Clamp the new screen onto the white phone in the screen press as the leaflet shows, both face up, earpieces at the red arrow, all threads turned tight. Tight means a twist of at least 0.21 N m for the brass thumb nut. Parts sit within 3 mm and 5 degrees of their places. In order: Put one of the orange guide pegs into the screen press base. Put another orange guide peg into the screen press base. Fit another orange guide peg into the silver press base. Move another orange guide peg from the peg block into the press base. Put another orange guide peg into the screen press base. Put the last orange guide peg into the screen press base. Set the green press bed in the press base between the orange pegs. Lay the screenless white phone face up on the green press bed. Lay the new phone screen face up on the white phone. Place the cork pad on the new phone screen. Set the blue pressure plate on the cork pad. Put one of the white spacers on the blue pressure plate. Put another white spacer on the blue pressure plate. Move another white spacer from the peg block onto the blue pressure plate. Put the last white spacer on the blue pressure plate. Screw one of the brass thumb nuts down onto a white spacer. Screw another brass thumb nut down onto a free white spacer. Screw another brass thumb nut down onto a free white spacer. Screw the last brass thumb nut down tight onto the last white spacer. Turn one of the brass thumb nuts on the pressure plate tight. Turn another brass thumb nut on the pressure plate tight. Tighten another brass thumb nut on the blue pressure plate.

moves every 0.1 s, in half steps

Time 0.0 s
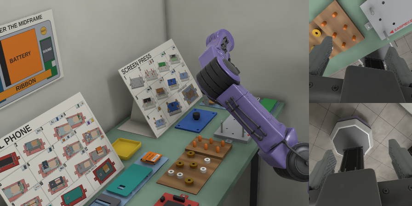C525 R661641570500600500598500521094e735604535 L545658578500600500598500521094e531601495

hold
R500496500 L500496500
R500490500e500490500 L500490500e500490500
R500478500e500478500 L500478500e500478500
R500464500e500464500 L500464500e500464500
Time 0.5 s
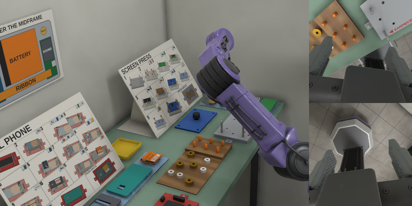C525 R661639570500600500598500521094e735603535 L545657578500600500598500521094e531599495

R500452500e500452500 L501452498e500452500
R501440498e498442499 L501440498e503444500
R501432498e498438496 L500432500e503438500
R501434498e497438498 L500434500e503440500
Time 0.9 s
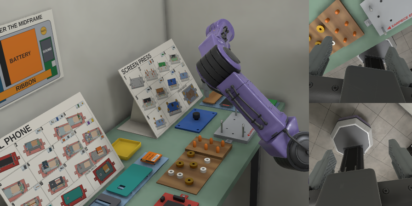C525 R661631570500600500598500521094e735594535 L545648578500600500598500521094e531591495

R500438500e498440499 L500438500e503442500
R500442500e498442499 L500440500e500444500
R500444500e500444500 L500444500e500444500
R500444500e500444500 L500442500e500444500
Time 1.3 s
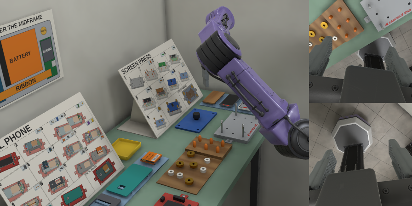C525 R661621570500600500598500521094e735585535 L545639578500600500598500521094e531582495

R500444500e500446503 L500446500e500444500
R500442500e500444500 L500444500e500444500
R500444500e500444500 L500444500e500444500
R500444500e500444500 L500444500e500444500
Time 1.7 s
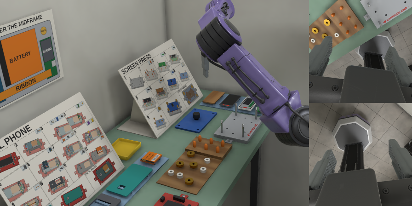C525 R661612570500600500598500521094e735576535 L545630578500600500598500521094e531574495

R500446500e500444500 L500444500e500444500
R500444500e500444500 L500444500e500444500
R500444500e500444500 L500444500e500444500
R500444500e500444500 L500444500e500444500
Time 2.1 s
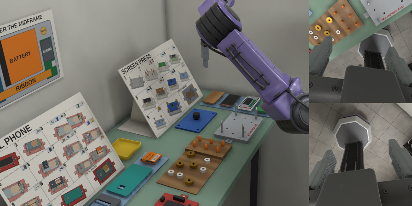C525 R661602570500600500598500521094e735565535 L545620578500600500598500521094e531563495

R500444500e500444500 L500444500e500444500
R500444500e500444500 L500444500e500444500
R500446500e502446501 L500446500e498444499
R500444500e500444500 L500444500e498444499
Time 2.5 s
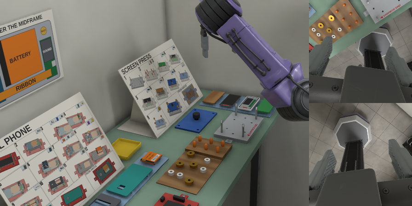C525 R661595570500600500598500521094e735559535 L545612578500600500598500521094e531556495

R500446500e502446501 L500446500e498444499
R500452500e503448502 L500452500e497446500
R500464500e505458504 L500464500e497454500
R500478500 Le497470500
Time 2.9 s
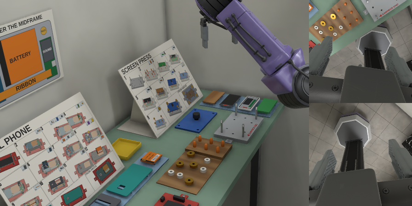C525 R661587570500600500598500521094e735551535 L545605578500600500598500521094e531548495

L501490498
hold
hold
L500498500
hold
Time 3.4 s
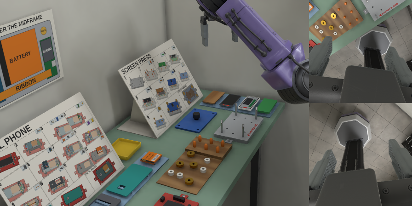C525 R661586570500600500598500521094e735549535 L545604578500600500598500521094e531546495

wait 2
R498504499
R492516497496500499500
R484538495491502498500e488494503
R475564493486502499500e479488504
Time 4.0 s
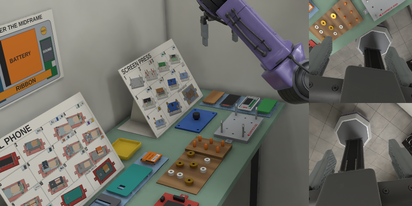C525 R660588569500600498598500521094e734549536 L545604578500600500598500521094e531546495

R468594493483504499500e471484505
R465622490480508500500e463482509
R469646491477510500500e456480511
R478666493479514501500e447478512
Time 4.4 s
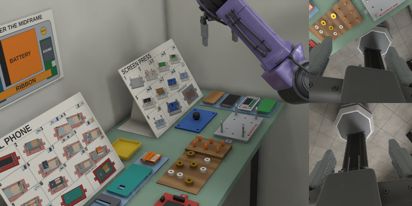C525 R655605568501599488598501518094e729546537 L545604578500600500598500521094e531546495

R492678497483516502500e443478512
R513686503490518503500e440478509
R537684508498520503500e439478506
R559676515506520502500e439480503
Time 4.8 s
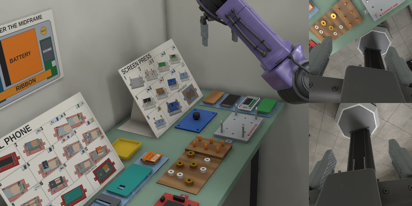C525 R655633568499598479600503509094e719543539 L545604578500600500598500521094e531546495

R580658521514518501500e440480502
R594638525518516499500e443482499
R603612527522514497500e447484497
R603588527524512496500e452486496
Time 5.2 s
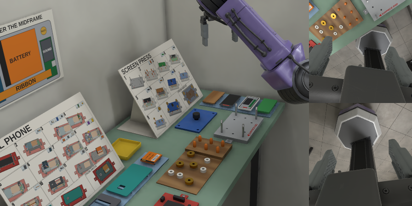C525 R668657571497599486600503500094e711540540 L545604578500600500598500521094e531546495

R594564525525508494500e458488495
R581544520522506494500e465490496
R559528515516504495500e474492495
R537514508
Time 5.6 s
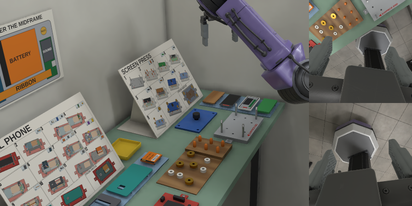C525 R681666574499600498600501496094e705539539 L545604578500600500598500521094e531546495

hold
hold
hold
hold
R500500500 B500500501
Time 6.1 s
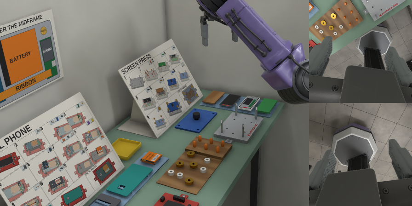C525 R683666575500600500600500495094e704538539 L545604578500600500598500521094e531546495

B502500507
B505500520
L497500500 B508500536
R496500502 L494502501 B511500549
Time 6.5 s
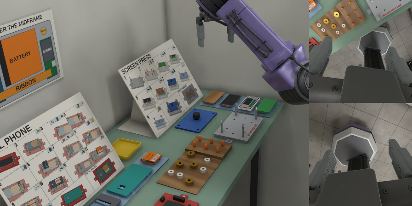C525 R677667579500600500600500501094e700538544 L539603574500600500596500527094e529546491

R493500502 B513501559
L495500496 B515501568
B516501573
B517501574
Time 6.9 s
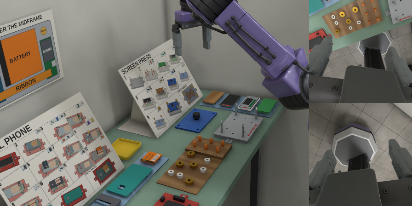C525 R652667590500600500598500520094e682539560 L518604558500600500589500545094e524546474

B517501574
L500500500 B516501571
B515501564
B512501554
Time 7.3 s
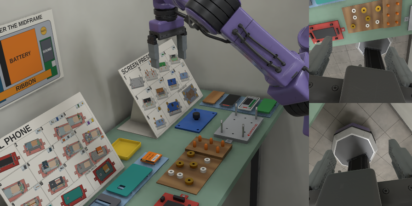C525 R624667596500600500592500540094e659539573 L499604537500600500578500562094e523546456

B510501542
L504498501 B506500528
R506500499 B503500514
L505498504 B501500508
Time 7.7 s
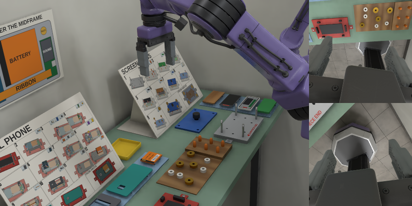C525 R611667597500600500588500548094e648539577 L492604527500600500572500569094e523546449

B500500514
B500500529
B500500544
R495498496 L495502494 B500500555
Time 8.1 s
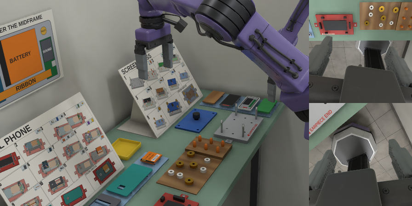C525 R603667595500600500584500555094e641539578 L490603517500600500567500575094e526546441

B500500564
R498498499 B500500571
L501498498 B500500575
L501498498 B500500575
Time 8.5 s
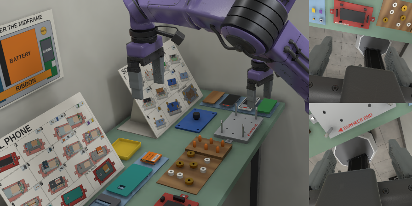C525 R580667587500600500571500571094e621539578 L485604486500600500550500587094e537546420

B500500573
B500500569
B500500563
B500500553
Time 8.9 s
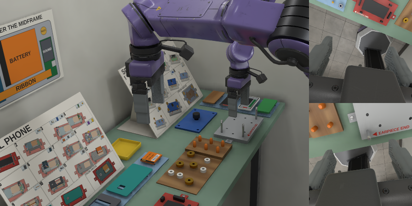C525 R559666573500600500555500584094e601539574 L487604456500600500531500595094e551546402

B500500541
L502500504 B500500527
L501500506 B500500513
R502500504 L499500507
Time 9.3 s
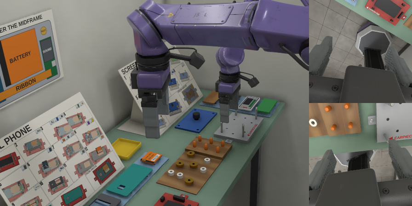C525 R551666566500600500547500588094e593539571 L490604443500600500523500597094e559546395

hold
hold
hold
R501500498
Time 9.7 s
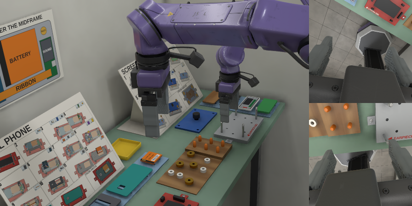C525 R552666567500600500547500588094e593538571 L490603444500600500523500597094e559546395

hold
hold
hold
R479506507500500500477
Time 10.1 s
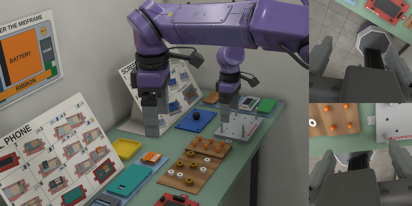C525 R552667567500600500547500588094e593538571 L490604444500600500523500597094e559546395

R455514516500500500460
R422530526500500500460
R397544534500500500460
R385562537500500500470
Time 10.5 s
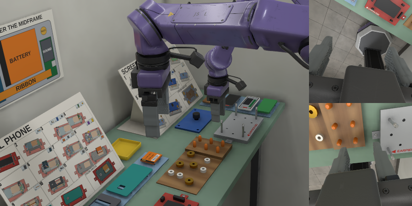C525 R540671571500600500547500588028e587544573 L490604444500600500523500597094e559546395

R389576538
R415580528
R445574518
R473552509500500503500
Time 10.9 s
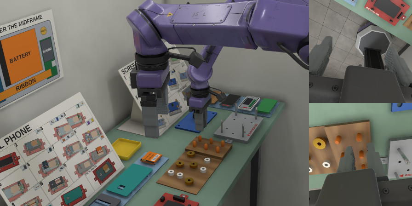C525 R527683576501600500547500588024e575558576 L490604444500600500523500597094e559546395

hold
hold
hold
hold
hold
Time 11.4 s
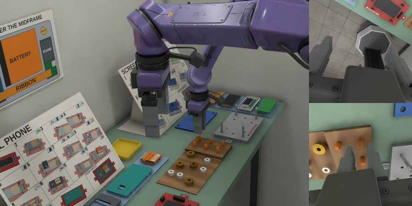C525 R526685576500600500547500588024e574561576 L490604444500600500523500597094e559546395

R498512499
R500522497
R500532497
R500534500
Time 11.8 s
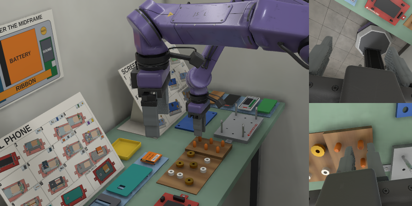C525 R526688576500600500547500588024e572563576 L490604444500600500523500597094e559546395

R500536500
R500534500
R500526500
R500518500
